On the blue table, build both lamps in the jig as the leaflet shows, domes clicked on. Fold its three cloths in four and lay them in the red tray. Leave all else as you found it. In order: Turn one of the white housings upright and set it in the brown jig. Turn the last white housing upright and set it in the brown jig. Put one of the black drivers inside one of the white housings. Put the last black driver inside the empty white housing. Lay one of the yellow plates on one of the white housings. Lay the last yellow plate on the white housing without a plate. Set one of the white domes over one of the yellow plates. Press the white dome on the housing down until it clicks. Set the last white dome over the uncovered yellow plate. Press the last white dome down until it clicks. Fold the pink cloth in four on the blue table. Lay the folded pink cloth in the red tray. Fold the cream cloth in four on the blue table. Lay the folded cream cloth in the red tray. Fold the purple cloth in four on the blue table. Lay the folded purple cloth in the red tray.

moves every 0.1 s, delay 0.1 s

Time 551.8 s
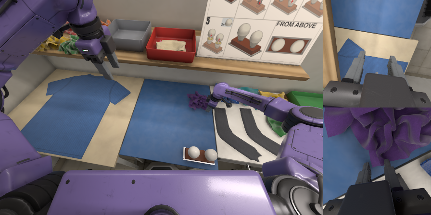C558 R586671356501600501552499586030e616579287 L454570329504600503480504402050e388550285 E500557

R500505500 L495552486492500487500e476544487
R500504500 L500552489494500484500
R500504500500500500496 L502553490495500483500
L503552491496500482500
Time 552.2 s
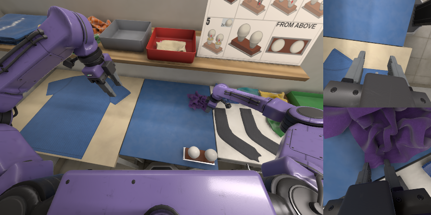C558 R587673356501600501551499586026e615580287 L453589325522598495480500402050e380565279 E500557

R501503501500500500494 L503551491496500481500
R502503501 L503547493497499482500
R502503502500500500496 L503542494497499485500
R502503502 L502532495498500488500e491516479
